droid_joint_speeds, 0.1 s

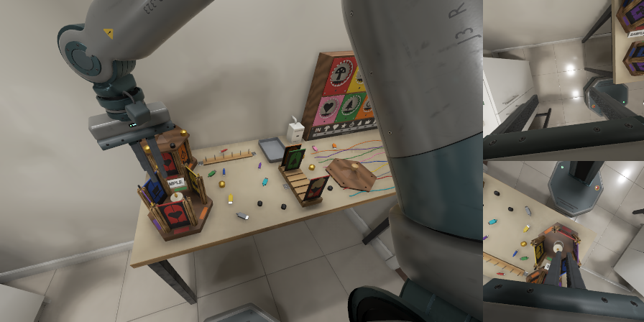R joints 139 -3 -122 100 -38 60 54, 474 98 216, 0 0 -100, -32 95 0, 13. L joints -7 118 19 101 120 -94 18, 458 536 296, 0 0 -100, 0 -100 0, 128. Torso joints 595. Base. Head -16 42. Camera 134 -20 527, 71 -21 -67, -27 -96 0

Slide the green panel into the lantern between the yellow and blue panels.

[0.18, 0.20, -0.37, 0.27, 0.12, -0.22, 0.41, 0.90, 0.00, 0.00, 0.00, 0.00, 0.00, 0.00, 0.00, 0.00, -0.001, 0.000, 0.000, 0.00, 0.00, 0.00]
